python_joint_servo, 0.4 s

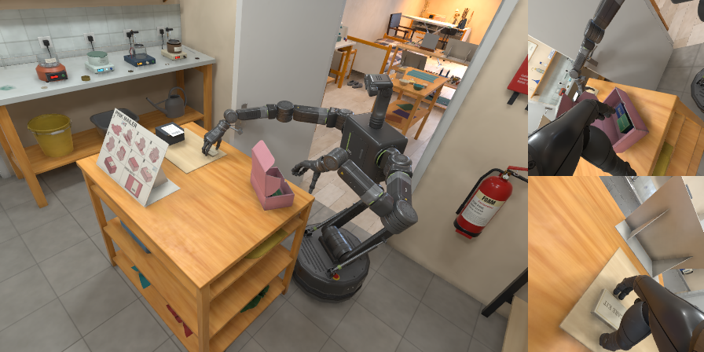R joints 93 33 -96 30 111 -46 -46, 733 -392 872, 14 -19 -97, 85 52 2, 71, tips 15 3 124, 23 90 125, 6 87 125, -10 40 66, -21 39 60. L joints 91 55 -64 113 105 -72 -35, 440 141 1022, 26 -2 -97, -1 100 -2, 96, tips 15 12 123, 21 -105 124, 4 -106 125, -12 -107 122, -28 -103 103. Torso joints 231. Base. Camera 1031 1009 1807, -33 -73 -60, -94 33 11
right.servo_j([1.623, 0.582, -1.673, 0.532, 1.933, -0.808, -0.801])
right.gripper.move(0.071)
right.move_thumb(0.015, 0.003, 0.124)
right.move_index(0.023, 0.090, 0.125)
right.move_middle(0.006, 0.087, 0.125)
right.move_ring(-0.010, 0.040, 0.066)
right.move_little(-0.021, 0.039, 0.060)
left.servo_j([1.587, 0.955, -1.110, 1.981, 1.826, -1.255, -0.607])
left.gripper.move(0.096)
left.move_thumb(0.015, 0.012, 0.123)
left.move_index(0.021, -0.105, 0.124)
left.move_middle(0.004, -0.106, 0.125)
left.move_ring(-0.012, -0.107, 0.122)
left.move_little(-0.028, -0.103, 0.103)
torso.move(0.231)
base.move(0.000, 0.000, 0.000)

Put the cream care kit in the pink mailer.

right.servo_j([1.621, 0.581, -1.676, 0.530, 1.931, -0.810, -0.802])
right.gripper.move(0.049)
right.move_thumb(0.015, 0.009, 0.124)
right.move_index(0.024, 0.083, 0.125)
right.move_middle(0.006, 0.079, 0.125)
left.servo_j([1.588, 0.954, -1.110, 1.980, 1.826, -1.256, -0.607])
left.move_thumb(0.015, 0.013, 0.123)
left.move_index(0.021, -0.106, 0.124)
left.move_little(-0.028, -0.104, 0.103)
